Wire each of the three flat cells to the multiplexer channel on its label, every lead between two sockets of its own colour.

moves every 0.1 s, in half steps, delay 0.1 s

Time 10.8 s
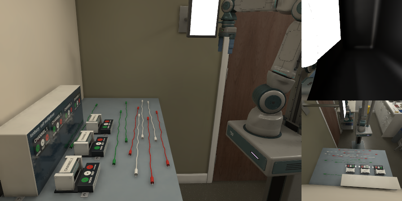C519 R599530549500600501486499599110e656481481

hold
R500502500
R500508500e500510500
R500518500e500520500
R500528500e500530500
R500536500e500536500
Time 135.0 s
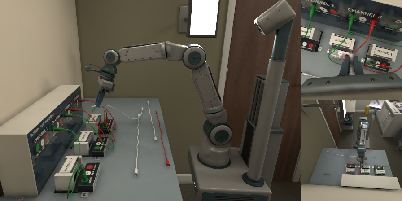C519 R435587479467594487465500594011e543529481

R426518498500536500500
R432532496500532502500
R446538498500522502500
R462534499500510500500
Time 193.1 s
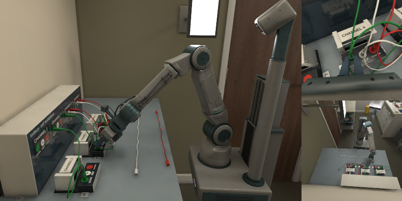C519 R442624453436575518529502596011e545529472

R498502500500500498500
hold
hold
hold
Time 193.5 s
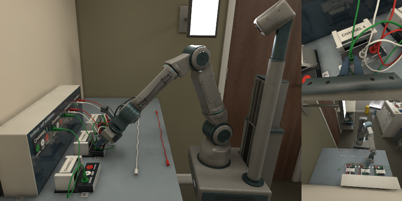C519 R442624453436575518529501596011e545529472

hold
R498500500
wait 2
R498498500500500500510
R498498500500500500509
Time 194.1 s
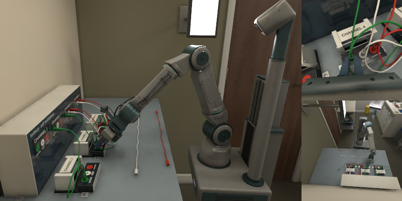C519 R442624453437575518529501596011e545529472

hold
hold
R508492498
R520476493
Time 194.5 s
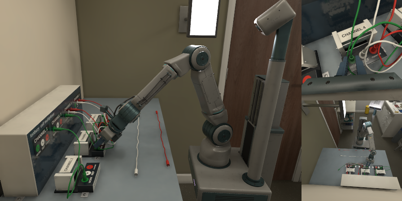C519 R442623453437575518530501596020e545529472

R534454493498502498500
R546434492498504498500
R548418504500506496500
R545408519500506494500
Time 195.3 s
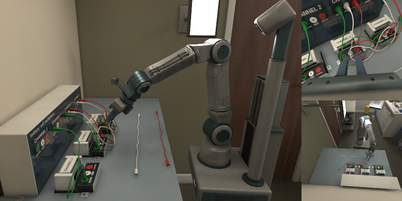C519 R454594462442579521536502593020e567522478

R471460601500506496500
R469466603500506496500
R469470603498508496500
R469474603498508496500
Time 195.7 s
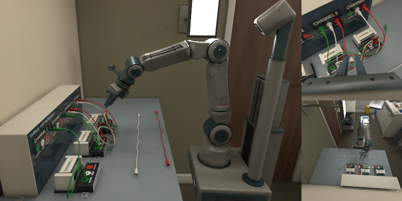C519 R448586484446581523541502591020e567522481

R467480605500508494500
R468486607500508494500
R467496605498508496500
R469510605498508496500
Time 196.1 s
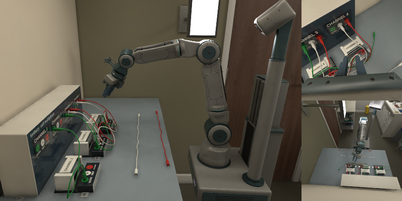C519 R441582507451583525546501589020e559523484

R469526603498506496500
R469540599498506496500
R473552591500508496500
R475566583500508496500
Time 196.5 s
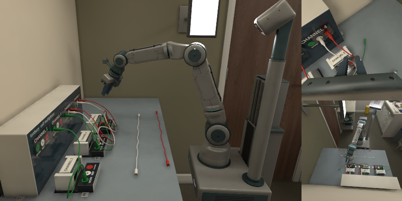C519 R435588529455585526551501586020e548527490

R477574579498508496500
R476578575498508496500
R478582569498506496500
R478582561498506498500
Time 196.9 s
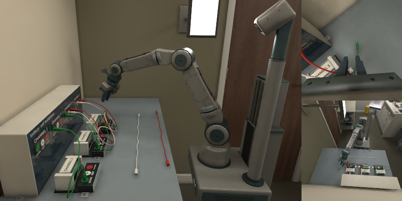C519 R430605545459587527556500583020e536533497

R482574549498506498500
R485562531500504498500
R490542514500502498500
R496518504
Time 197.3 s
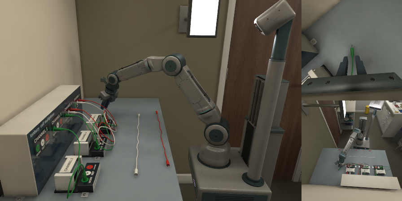C519 R426620554462588527559500581020e527541504

hold
hold
hold
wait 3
R490518504500502500500
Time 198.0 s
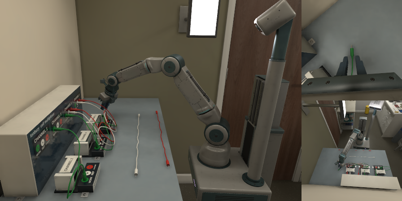C519 R426621555462588527559500581020e526542504

R482536511
R478546513500502500500
R482540513
R486532508
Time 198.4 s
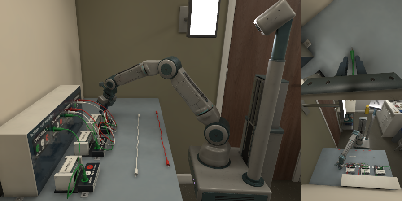C519 R423627556462588528560500580020e521546506

R490524506500500500496
R494514504
R498508502
hold
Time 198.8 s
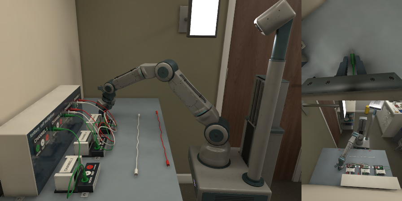C519 R421632558463588528560500580020e518549507

hold
R500500500500500500484
hold
hold
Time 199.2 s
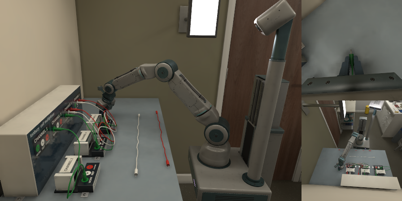C519 R421633558462588528560500580011e518549507

hold
R500498500
hold
R500494498
R498484494
R496470492
R496454488
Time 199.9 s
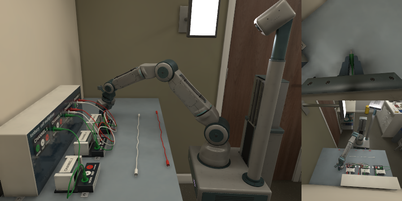C519 R421631557462588528560500580011e518549507

R496448486
R498466490
R498488498
hold
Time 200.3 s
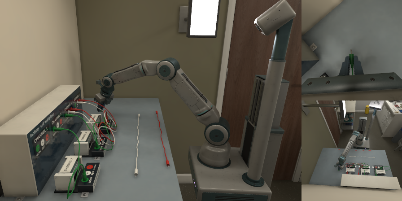C519 R420622555462588528560500580011e520546505

hold
R500474498500494500500
R500444496500486500500
R502418486500478500500
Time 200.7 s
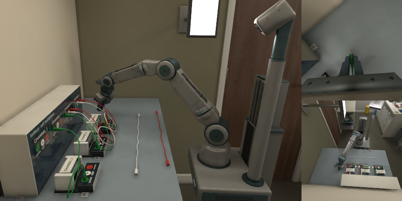C519 R419621555462588527559500581011e521546505

R501412468500474500500
R502420440500474500500e534474495
R503432416500472500500
R505438408500472500500
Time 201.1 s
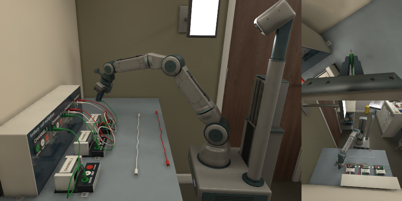C519 R420603548458588520544500590011e527541505

R505436406498470498500
R505436408498470498500
R505440406500472500500
R507460398500472500500
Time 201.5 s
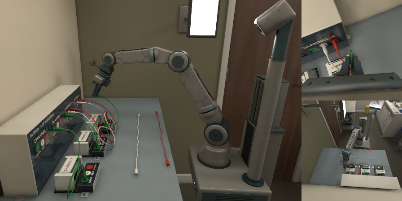C519 R421589528455589510523500597011e533536501

R501488398500472500500
R481524419500472500500
R460552443500476500500
R455558469498484498500
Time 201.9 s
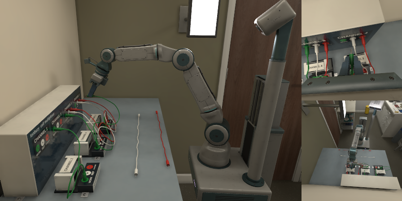C519 R420586507453588501502500600011e535534496

R462544487498492500500
R480522499
hold
R500500500
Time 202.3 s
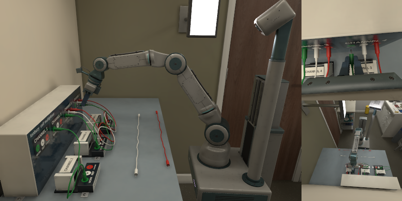C519 R412595503454589497494501600011e528539498

hold
hold
hold
R496500502
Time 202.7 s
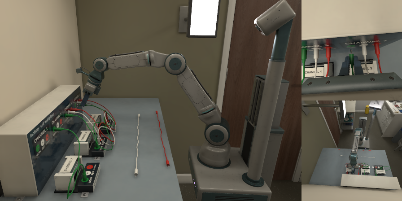C519 R412595503453588497495501600011e527539498

R492502502
R490502500
R490500498
R488498498502502500500
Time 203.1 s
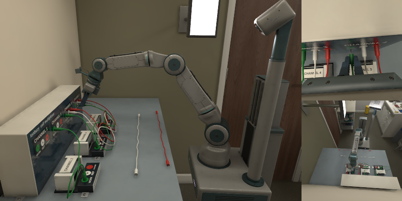C519 R411596504454589497495501600011e526540498

R488500500
R488500498500500500500
R488500500
R484500499
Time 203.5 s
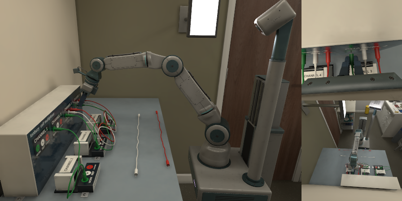C519 R409596503454589498495500600011e524542497

R484500499
R482500499
R480500499500500502500
R476502499500500502500
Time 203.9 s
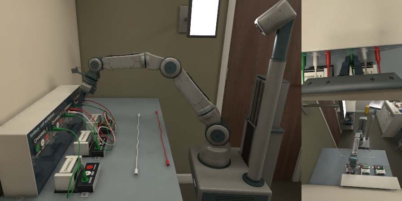C519 R407595503455589498495500600011e521544497

R478502499
R474502499
R496504500500500500500
hold
